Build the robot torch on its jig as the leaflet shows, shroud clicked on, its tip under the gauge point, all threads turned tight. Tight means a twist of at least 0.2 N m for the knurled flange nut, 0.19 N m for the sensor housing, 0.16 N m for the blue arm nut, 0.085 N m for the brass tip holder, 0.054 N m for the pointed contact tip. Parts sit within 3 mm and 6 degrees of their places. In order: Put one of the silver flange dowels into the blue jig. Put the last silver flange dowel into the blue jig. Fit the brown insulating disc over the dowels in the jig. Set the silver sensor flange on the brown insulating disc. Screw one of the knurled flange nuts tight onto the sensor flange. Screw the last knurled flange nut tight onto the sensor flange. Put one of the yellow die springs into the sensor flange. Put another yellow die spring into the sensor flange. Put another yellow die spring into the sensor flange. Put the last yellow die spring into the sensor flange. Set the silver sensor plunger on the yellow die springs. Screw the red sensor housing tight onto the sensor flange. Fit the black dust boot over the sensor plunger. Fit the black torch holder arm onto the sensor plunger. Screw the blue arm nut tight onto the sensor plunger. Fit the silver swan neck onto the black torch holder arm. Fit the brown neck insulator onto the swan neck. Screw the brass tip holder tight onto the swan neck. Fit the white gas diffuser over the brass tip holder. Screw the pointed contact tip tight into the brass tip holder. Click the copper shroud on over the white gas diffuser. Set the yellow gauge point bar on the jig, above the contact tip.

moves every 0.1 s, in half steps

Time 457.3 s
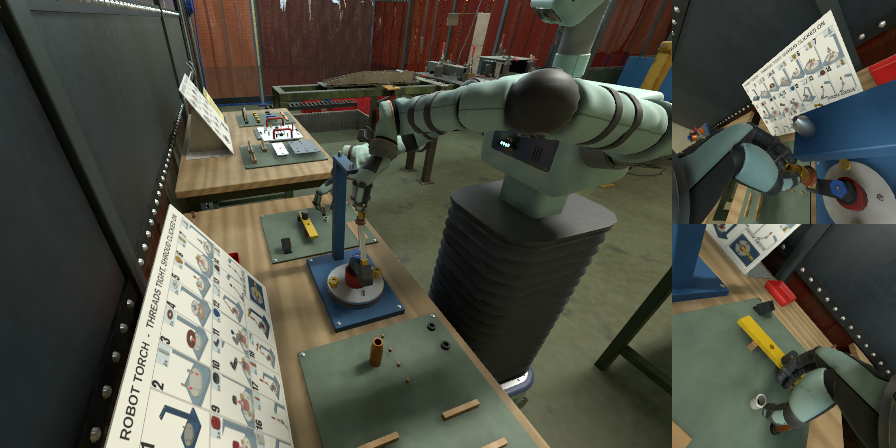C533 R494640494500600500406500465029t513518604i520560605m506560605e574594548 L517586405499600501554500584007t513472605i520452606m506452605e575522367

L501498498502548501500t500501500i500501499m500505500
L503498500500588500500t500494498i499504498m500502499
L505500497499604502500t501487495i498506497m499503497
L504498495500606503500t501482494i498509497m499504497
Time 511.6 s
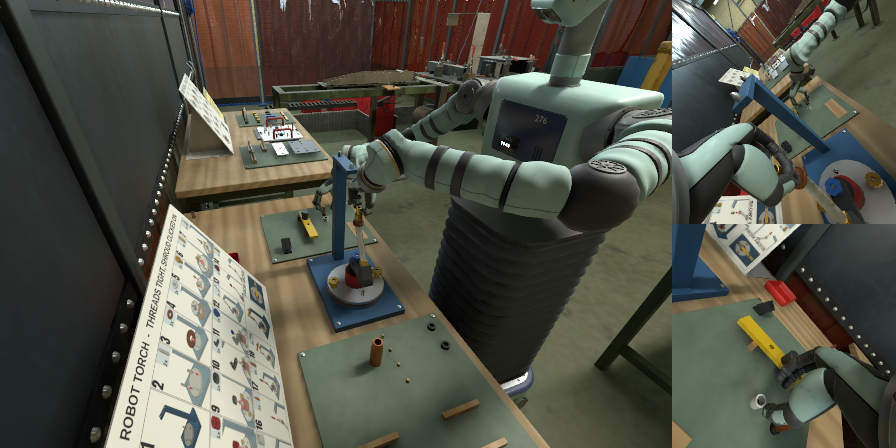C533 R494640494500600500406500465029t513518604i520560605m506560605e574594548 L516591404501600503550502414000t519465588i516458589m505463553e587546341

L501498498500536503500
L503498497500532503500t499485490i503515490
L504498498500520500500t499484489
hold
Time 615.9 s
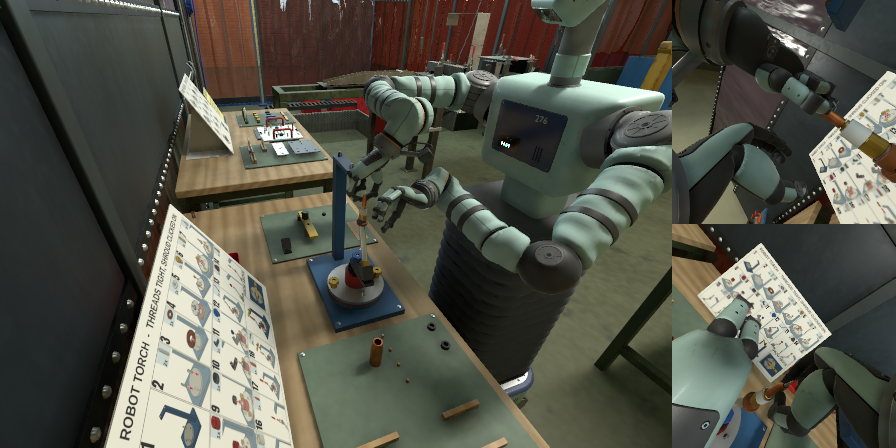C533 R517583404497600503406498465000t514529590i516545591m506538553e533540486 L526584384442555440538584539035t513484605i520437605m505437605e594585353

R504498501500538500500
R504498501502538501500
R504498501500536503500
R503496500499536502500
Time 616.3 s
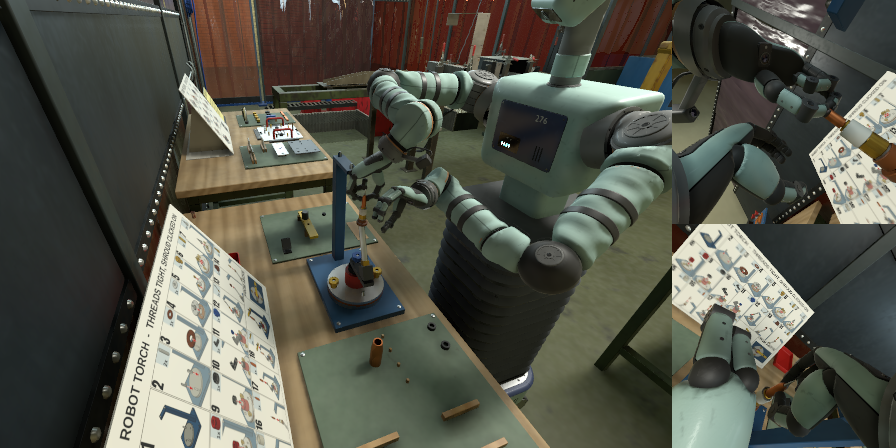C533 R517583404497600503400497493000t514529590i516545591m506538553e534535479 L526584384442555440538584539035t513484605i520437605m505437605e594585353

R503496500500538500500
R504498501500538500500t502507497i501495497
R504498501499536502500t502506498i501495498
R504496501499534502500t502505498i501496498
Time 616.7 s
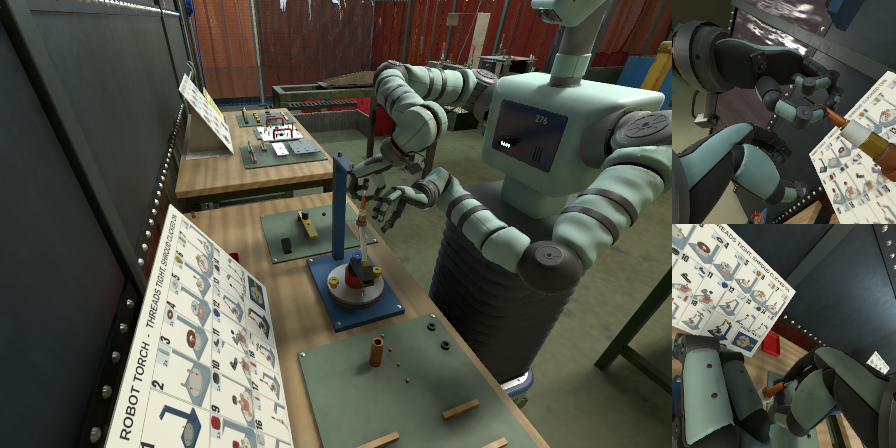C533 R517583404498600503402497521000t514529590i516545591m506538553e537530472 L526584384442555440538584539035t513484605i520437605m505437605e594585353

R503496503500522500500t502504498
Rt501503499i500497499
R502498501m500499501
hold
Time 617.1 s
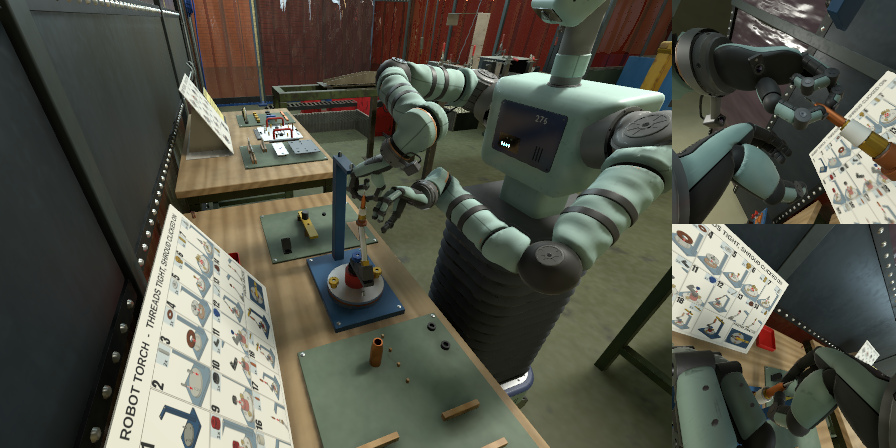C533 R517583404498600503405497531000t515529590i516545592m506538553e539529470 L526584384442555440538584539035t513484605i520437605m505437605e594585353

Rm500499502
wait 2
Rt501504498i501497498
Rm500501500
Rm500501499
hold
Rt501503499
hold
R503498500500498500500t500502499i500498499
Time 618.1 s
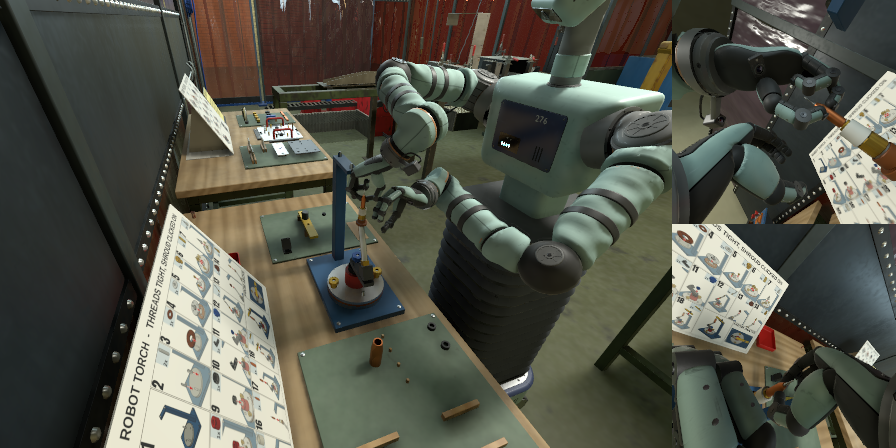C533 R517583404498600503405497531000t515529590i516546592m506538554e539529470 L526584384442555440538584539035t513484605i520437605m505437605e594585353

R504498498500496500500t499500500i500499500
R504498495500494500500t500499500i500501500
R505498494501490498500t500498500i500502500
R505498494503466497500t501497500i500503500
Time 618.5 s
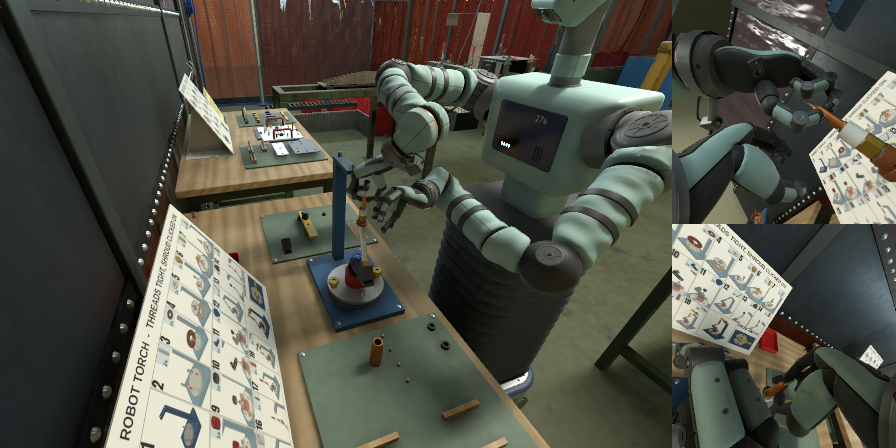C533 R518583403498600504403497526002t515528590i516547592m506538554e538529470 L526584384442555440538584539035t513484605i520437605m505437605e594585353

R504500498501428496500t501497500i500503500
R503498503501402496500t500496500i499507499m500499503
R502496504501396496500t500498500i499507499m500499506
R500498503501394496500t499499500i499505500m500499507
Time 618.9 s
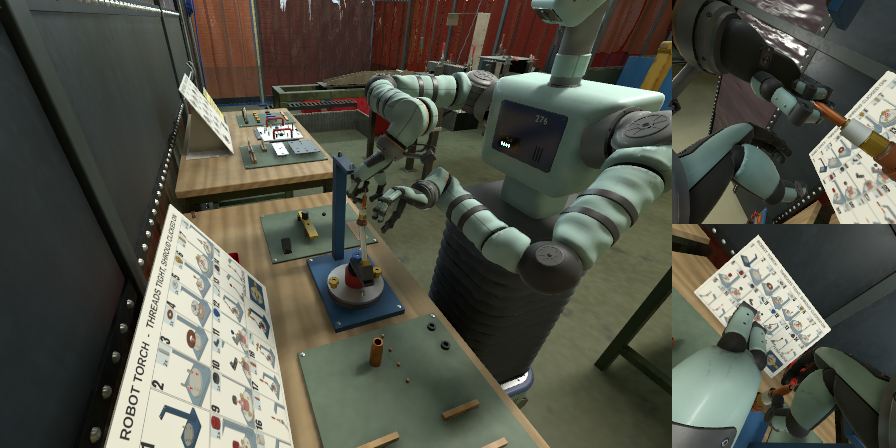C533 R518583403499600505408501461009t515524590i515554591m506537556e533541485 L526584384442555440538584539035t513484605i520437605m505437605e594585353

R502498501499394494500i499501500m500498504
R502498501499394494500m499500504
R502498501498394496500i500499500m499500504e503548525
R500498500499394494500
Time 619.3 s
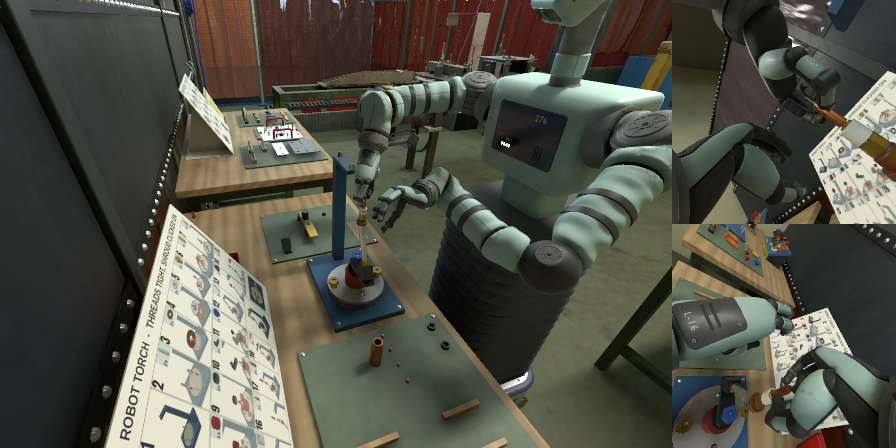C533 R518583403498600505466504406009t514524590i515555591m505536562e532551495 L526584384442555440538584539035t513484605i520437605m505437605e594585353

R500498500499394494500m500501501
R503496500501394496500
R503496500501392496500
R503496500501392496500m500500499
